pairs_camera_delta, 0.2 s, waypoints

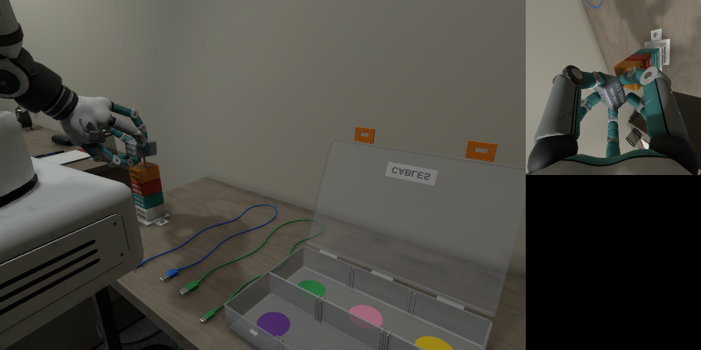R -274 -57 720, 51 43 74, -84 9 53, 46, tips 0 -32 146, 29 -10 146, 18 25 145, -19 25 146, -28 -9 146. Base. Camera 1120, -4 -94 -35

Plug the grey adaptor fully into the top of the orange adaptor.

position x=-1 y=+4 z=+1 rotation rx=+1.3 ry=+1.2 rz=-1.3 grip=-15 thumb thumb_x=+0 thumb_y=+8 thumb_z=-3 index index_x=-7 index_y=+1 index_z=-2 middle middle_x=-5 middle_y=-4 middle_z=-2 ring ring_x=+6 ring_y=-10 ring_z=-5 little little_x=+6 little_y=+2 little_z=-2
